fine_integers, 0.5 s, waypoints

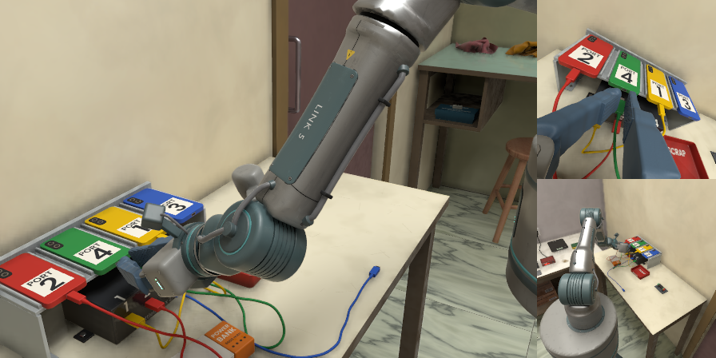R 492 611 120, 89 7 -45, 17 -97 19, 11. Camera -64 947 526, 61 -67 -41, -74 -67 -1
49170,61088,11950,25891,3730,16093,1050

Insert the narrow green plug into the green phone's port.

50595,61302,11950,26232,3696,16403,772
